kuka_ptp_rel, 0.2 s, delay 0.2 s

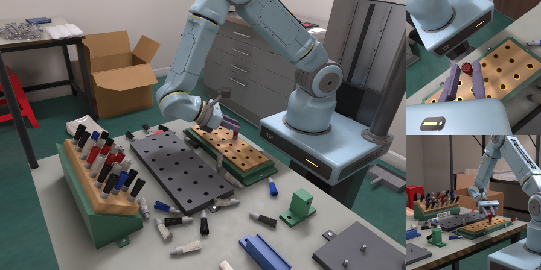R joints 20 45 11 111 -20 104 -19, 381 -16 879, -78 45 -44, 49 87 1, 25. Torso joints 467. Base. Camera 879 525 1307, -49 -69 -53, -83 56 3

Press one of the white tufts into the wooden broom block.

PTP_REL {A1 -2.25, A2 -2.33, A3 0.34, A4 -0.97, A5 2.08, A6 -1.97, A7 2.33}
